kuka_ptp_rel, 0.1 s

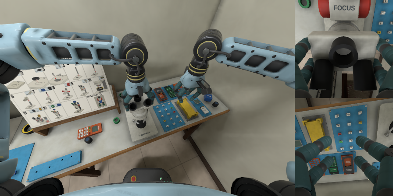R joints 110 50 -96 113 -75 94 140, 423 -171 1031, 0 0 -100, -23 97 0, 34, tips 19 -25 131, 19 25 131, -19 25 131, -19 -25 131. L joints 119 25 -103 108 -66 82 8, 392 36 1029, 0 1 -100, 33 -95 -1, 88, tips 18 52 131, 19 -53 132, -19 -53 131, -19 52 132. Torso joints 673. Base. Head 0 50. Camera 132 -1 1368, 64 0 -77, 0 -100 0

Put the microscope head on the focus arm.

R: GRIP(34.0)
L: PTP_REL {A1 -0.13, A2 0.04, A3 -0.13, A4 0.07, A5 -0.17, A6 -0.15, A7 -0.01}
L: GRIP(73.6)
L: SET_thumb({thumb_x 0.0, thumb_y 4.1, thumb_z 2.9})
L: SET_index({index_x 0.0, index_y -7.0, index_z 6.0})
L: SET_middle({middle_x 0.0, middle_y -6.9, middle_z 6.2})
L: SET_ring({ring_x 0.0, ring_y 7.0, ring_z 5.5})
